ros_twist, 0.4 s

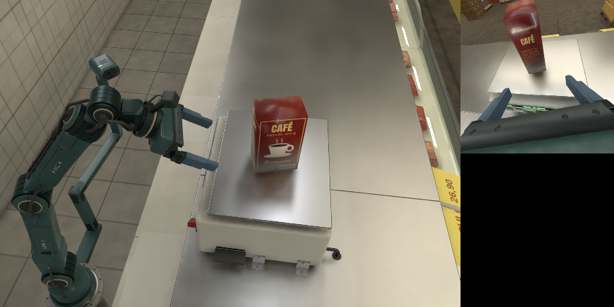R 431 114 254, 79 21 -57, 26 -97 0, 110. Camera 548 -428 857, -9 65 -75, 99 13 0

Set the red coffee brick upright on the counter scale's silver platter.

finished: true
